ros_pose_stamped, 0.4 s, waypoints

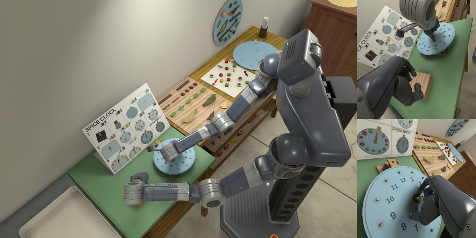R 521 -26 45, 0 0 -100, -13 -99 0, 13, tips 18 28 107, 17 66 109, 7 45 62, -10 42 56, -22 42 51. L 616 220 157, 0 0 -100, -14 99 0, 9, tips 17 -30 106, 18 -64 108, 7 -44 74, -10 -40 66, -21 -39 60. Base. Camera 353 739 1296, 11 -62 -77, -99 -9 -7
right_pose: {position: {x: 0.5213, y: -0.0257, z: 0.0451}, orientation: {x: 0.998, y: -0.066, z: 0.001, w: 0.002}}
right_gripper: {position: 0.0130}
right_thumb: {thumb_x: 0.0176, thumb_y: 0.0275, thumb_z: 0.1069}
right_index: {index_x: 0.0175, index_y: 0.0660, index_z: 0.1087}
right_middle: {middle_x: 0.0067, middle_y: 0.0451, middle_z: 0.0625}
right_ring: {ring_x: -0.0100, ring_y: 0.0424, ring_z: 0.0557}
right_little: {little_x: -0.0219, little_y: 0.0417, little_z: 0.0506}
left_pose: {position: {x: 0.6163, y: 0.2205, z: 0.1566}, orientation: {x: 0.073, y: -0.997, z: 0.000, w: 0.000}}
left_gripper: {position: 0.0089}
left_thumb: {thumb_x: 0.0173, thumb_y: -0.0299, thumb_z: 0.1060}
left_index: {index_x: 0.0177, index_y: -0.0642, index_z: 0.1078}
left_middle: {middle_x: 0.0065, middle_y: -0.0436, middle_z: 0.0739}
left_ring: {ring_x: -0.0099, ring_y: -0.0403, ring_z: 0.0663}
left_little: {little_x: -0.0211, little_y: -0.0387, little_z: 0.0596}
base: {forward: 0.0000, left: 0.0000, turn_left: 0.000}

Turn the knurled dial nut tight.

right_pose: {position: {x: 0.5216, y: -0.0279, z: 0.0453}, orientation: {x: 0.989, y: 0.149, z: 0.001, w: 0.003}}
right_gripper: {position: 0.0196}
right_thumb: {thumb_x: 0.0176, thumb_y: 0.0226, thumb_z: 0.1067}
right_index: {index_x: 0.0171, index_y: 0.0703, index_z: 0.1076}
right_middle: {middle_x: 0.0067, middle_y: 0.0441, middle_z: 0.0655}
right_ring: {ring_x: -0.0099, ring_y: 0.0407, ring_z: 0.0578}
right_little: {little_x: -0.0219, little_y: 0.0406, little_z: 0.0526}
left_pose: {position: {x: 0.6159, y: 0.2202, z: 0.1568}, orientation: {x: 0.073, y: -0.997, z: -0.001, w: 0.000}}
left_gripper: {position: 0.0092}
left_thumb: {thumb_x: 0.0173, thumb_y: -0.0301, thumb_z: 0.1060}
left_index: {index_x: 0.0177, index_y: -0.0643, index_z: 0.1078}
left_middle: {middle_x: 0.0065, middle_y: -0.0435, middle_z: 0.0734}
left_ring: {ring_x: -0.0100, ring_y: -0.0404, ring_z: 0.0660}
left_little: {little_x: -0.0207, little_y: -0.0387, little_z: 0.0596}
base: {forward: 0.0000, left: 0.0001, turn_left: 0.000}
